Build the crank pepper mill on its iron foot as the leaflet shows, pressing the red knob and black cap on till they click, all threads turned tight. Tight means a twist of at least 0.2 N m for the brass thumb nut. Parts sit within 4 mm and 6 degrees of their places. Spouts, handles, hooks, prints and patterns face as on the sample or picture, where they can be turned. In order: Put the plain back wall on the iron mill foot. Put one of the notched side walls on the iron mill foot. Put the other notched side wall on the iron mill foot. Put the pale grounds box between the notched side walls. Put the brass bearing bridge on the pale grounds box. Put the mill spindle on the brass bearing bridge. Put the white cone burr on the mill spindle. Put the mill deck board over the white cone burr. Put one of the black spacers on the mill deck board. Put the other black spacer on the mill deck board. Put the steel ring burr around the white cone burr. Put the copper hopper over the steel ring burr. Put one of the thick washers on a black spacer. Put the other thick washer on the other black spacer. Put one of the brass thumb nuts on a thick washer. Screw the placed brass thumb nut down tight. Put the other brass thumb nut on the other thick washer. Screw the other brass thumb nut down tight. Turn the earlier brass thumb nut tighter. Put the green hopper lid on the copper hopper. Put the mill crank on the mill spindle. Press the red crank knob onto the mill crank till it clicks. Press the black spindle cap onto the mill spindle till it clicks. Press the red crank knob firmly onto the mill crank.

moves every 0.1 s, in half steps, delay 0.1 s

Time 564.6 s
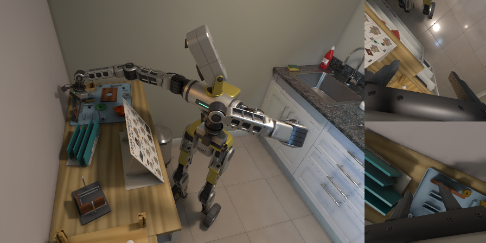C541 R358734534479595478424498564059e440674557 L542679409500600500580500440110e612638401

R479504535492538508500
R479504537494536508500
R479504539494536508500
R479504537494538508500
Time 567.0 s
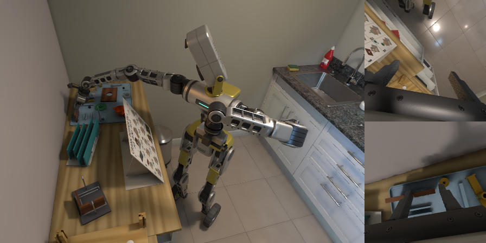C541 R347749553454588491480500598059e442679561 L542679409500600500580500440110e612638401

R500500500500500498460
R500500500500500498460
R500500500500500500460
hold
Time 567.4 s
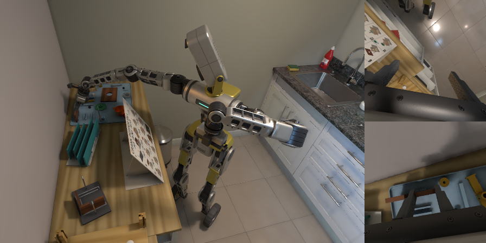C541 R347749553454589491480500598041e441679560 L542679409500600500580500440110e612638401

hold
hold
R500478502
R502452498
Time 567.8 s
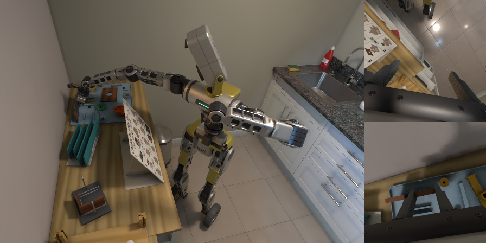C541 R347748553454588491480500598041e442679560 L542679409500600500580500440110e612638401

R514428482
R527416463
R537414449
R542418443
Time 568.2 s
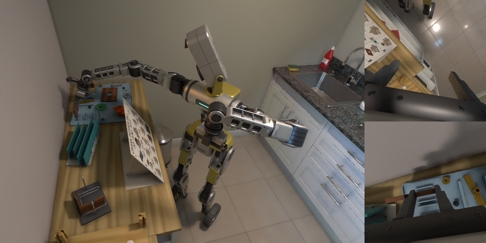C541 R351733548454588491480500598041e445675568 L542679409500600500580500440110e612638401

R548428435
R552438431
R548452437
R539466447
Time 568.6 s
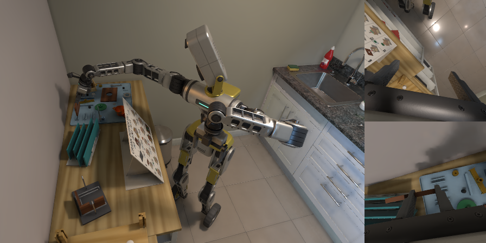C541 R361718534453588491480500598041e449676575 L542679409500600500580500440110e612638401

R523482469
hold
hold
hold
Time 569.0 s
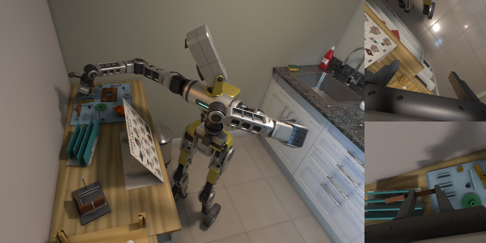C541 R366714529454588491480500598041e450675575 L542679409500600500580500440110e612638401

hold
hold
B500500505
B500500513
R500500498 B500500524
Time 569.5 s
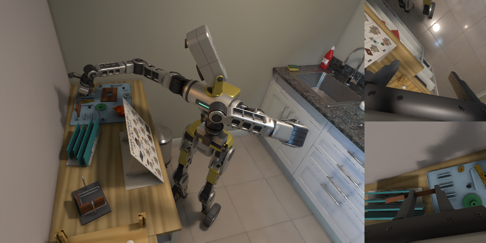C541 R365714527454588490479500598041e449675574 L543679409500600500580500440110e613638402

R500500496 B500500533
L502500500 B500500542
B500500550
R500498498 B500500558
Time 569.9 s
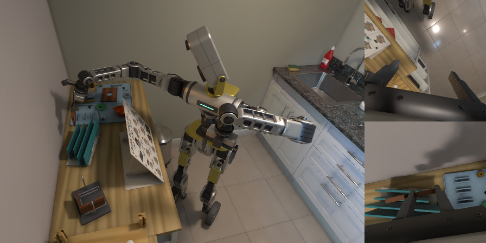C541 R364715506456588485469500595041e443675564 L553679408500600500586500449110e622638407

B500500564
L502500498 B500500570
R500500498 B500500575
B500500579
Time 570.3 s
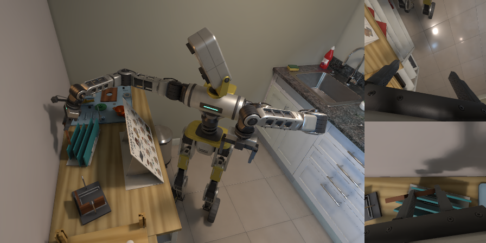C541 R368714467459588477451500587041e435675540 L573679408500600500594500467110e640638420

B500500581
B500500582
B500500583
B500500582
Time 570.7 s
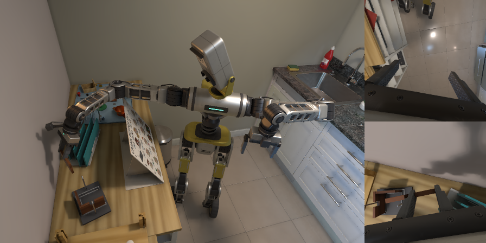C541 R384715422466588468432500573041e431675509 L597679413500600500600500491110e659638441

B500500579
B500500576
B500500571
B500500566
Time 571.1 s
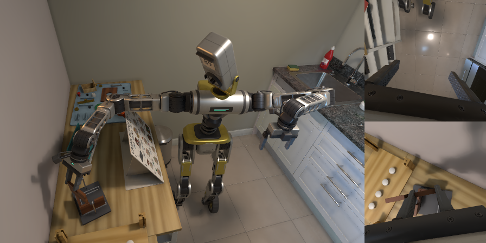C541 R409715383474588461416500555041e435675478 L618679424500600500599500514110e672638466

B500500559
B500500552
R498500501 B500500544
L497500500 B500500535
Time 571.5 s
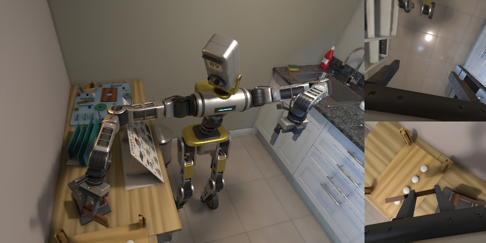C541 R432714358481588457408500540041e442675456 L631679435500600500595500530110e678638486

R498500501 B500500526
R497500502 B500500516
R498500504 L499500498 B501500507
B509500501
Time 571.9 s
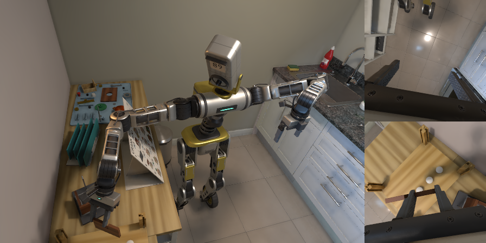C541 R443715350484588456406500534041e447675446 L636679440500600500593500537110e679638496

B520500499
B527500499
R501502494 B522500500
B510500498
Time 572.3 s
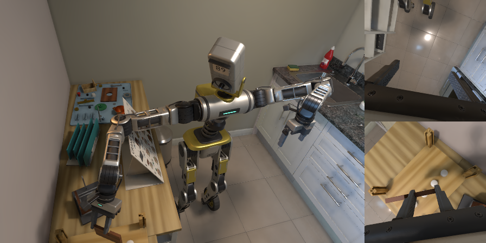C541 R445715343484588456406500534041e449675440 L639679431500600500593500537110e682638489

B501500489
B498500475
R498500501 B499500460
R499502498 B500500448
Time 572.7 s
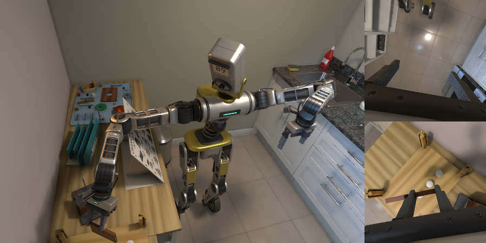C541 R438714348482588457408500538041e448675441 L636679427500600500595500532110e682638483

R497500502 L499500498 B500500438
B500500431
L497500500 B500500426
R500500500 B500500426
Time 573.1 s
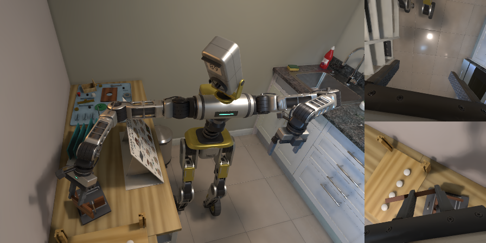C541 R412714375474588461416500555041e440675463 L621679415500600500599500514110e677638463

B500500430
B500500436
B500500445
B500500457
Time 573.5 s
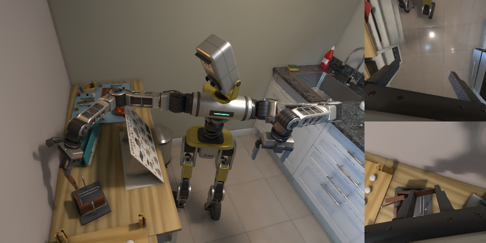C541 R390714409467588467429500571041e435675491 L602679406500600500600500494110e667638440

R501500498 L502500501 B500500471
R502500497 B500500485
R503500495 L504500500
hold
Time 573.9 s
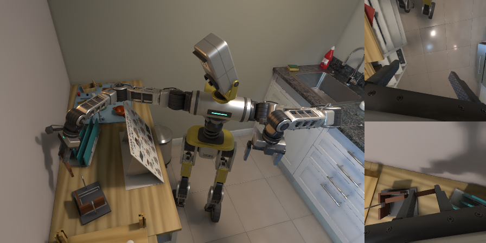C541 R383715422465588469435500576041e435675503 L595679403500600500599500486110e661638431

hold
hold
R501500489500510500500
R502500479500522500500
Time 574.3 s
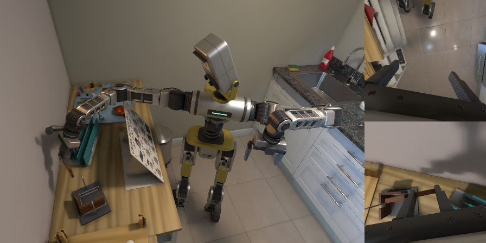C541 R384715421464588470435500576041e435675502 L596679403500600500599500486110e662638431

R504500466500530500500
R503502463500534500500
R506502463500538500500
R507500465500538500500
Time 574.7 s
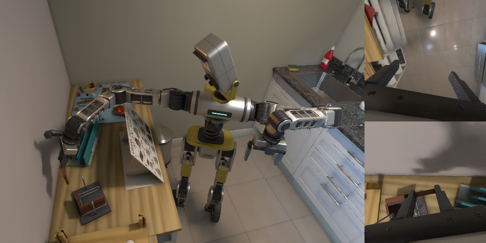C541 R384715414459588479454500589041e434673494 L596679403500600500599500486110e661638431

R510500469500538500500
R510502472500538500500
R513502475500538500500
R516500482500538500500
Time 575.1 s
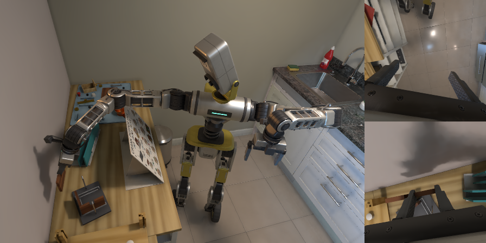C541 R386715408454588491481500598041e435670482 L596679403500600500599500486110e661638431

R519500485500538500500
R520500488500538500500
R521498491500538500500
R524496492500538500500
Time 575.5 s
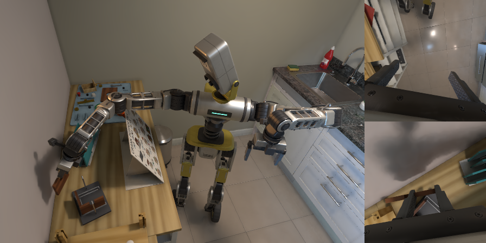C541 R390715405454588504509500600041e438669472 L596679403500600500599500486110e661638431

R525496495500538500500
R528496499500538500500e515488463
R529498504500538500500
R530498507500538500500
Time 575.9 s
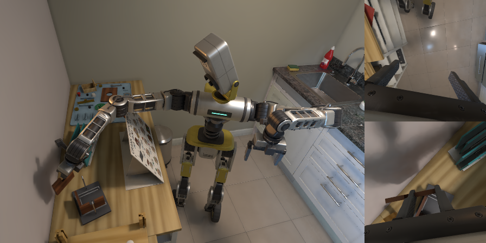C541 R396715404457588517537500593041e441667464 L596679403500600500599500486110e661638431

R533504511500538500500
R536508512500538500500
R538514518500538500500
R541518521500538500500
